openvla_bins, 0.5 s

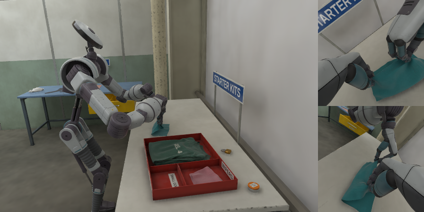R 3 134 1783, 4 94 33, 5 -33 94, 0, tips 20 56 150, 30 69 154, 6 69 154. L 5 78 1936, -1 96 29, -100 -3 8, 0, tips 21 -50 154, 31 -64 156, 5 -61 153. Base. Camera 1539, -4 -96 -29

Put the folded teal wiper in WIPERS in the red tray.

154 151 132 128 128 128 0 128 128 128 128 128 128 128 128 128 155 155 134 130 124 140 0 128 128 128 128 128 128 128 128 128 128 128 128
